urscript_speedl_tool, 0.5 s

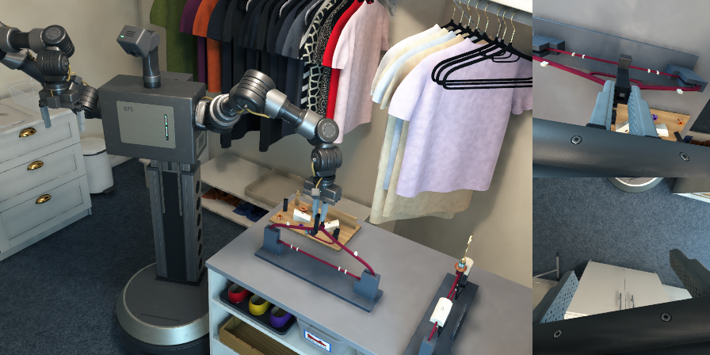R -630 650 1394, 0 100 0, 99 0 -17, 110. L 207 846 1217, -1 100 0, -81 -1 58, 17. Base. Camera 1111, 2 51 86, 100 -4 0

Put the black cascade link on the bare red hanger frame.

speedl(in_tool([0.000, 0.000, 0.000, 0.00, 0.00, 0.00]), a=5) # right
rq_move(0) # right
speedl(in_tool([-0.012, -0.001, 0.002, 0.00, 0.00, 0.00]), a=5) # left
rq_move(255) # left
set_base([0.000, 0.000, 0.000])
